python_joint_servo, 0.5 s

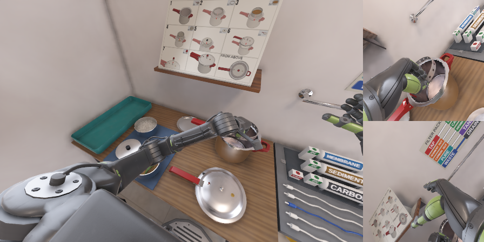R joints 16 27 10 143 32 -54 102, 457 -205 474, 59 79 16, 79 -61 10, 96, tips 15 -12 123, 21 106 124, 4 106 125, -13 107 122, -28 104 102. L joints 47 9 -49 103 16 -79 33, 534 -51 208, 24 -11 -96, -87 41 -27, 0, tips 16 -40 123, 21 -55 126, 4 -50 123, -13 -49 122, -27 -51 110. Torso joints 451. Base. Head 26 44. Camera 97 34 645, 65 32 -69, 44 -90 0
right.servo_j([0.275, 0.465, 0.171, 2.495, 0.564, -0.949, 1.778])
right.gripper.move(0.096)
right.move_thumb(0.015, -0.012, 0.123)
right.move_index(0.021, 0.106, 0.124)
right.move_middle(0.004, 0.106, 0.125)
right.move_ring(-0.013, 0.107, 0.122)
right.move_little(-0.028, 0.104, 0.102)
left.servo_j([0.819, 0.156, -0.862, 1.798, 0.283, -1.380, 0.583])
left.gripper.move(0.000)
left.move_thumb(0.016, -0.040, 0.123)
left.move_index(0.021, -0.055, 0.126)
left.move_middle(0.004, -0.050, 0.123)
left.move_ring(-0.013, -0.049, 0.122)
left.move_little(-0.027, -0.051, 0.110)
torso.move(0.451)
base.move(0.000, 0.000, 0.000)
head.move(0.451, 0.762)

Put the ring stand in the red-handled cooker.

left.servo_j([0.828, 0.142, -0.857, 1.700, 0.364, -1.399, 0.541])
left.move_thumb(0.011, -0.055, 0.117)
left.move_index(0.020, -0.040, 0.120)
left.move_middle(0.004, -0.048, 0.122)
left.move_ring(-0.011, -0.044, 0.119)
